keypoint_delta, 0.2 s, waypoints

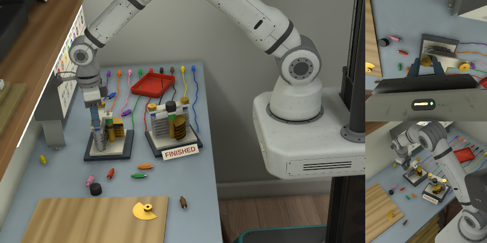R -311 787 1333, 0 100 0, -25 0 97, 33. Base. Camera 924, -3 52 85, 100 6 0

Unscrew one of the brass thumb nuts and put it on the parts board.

R500500500499500534500500466
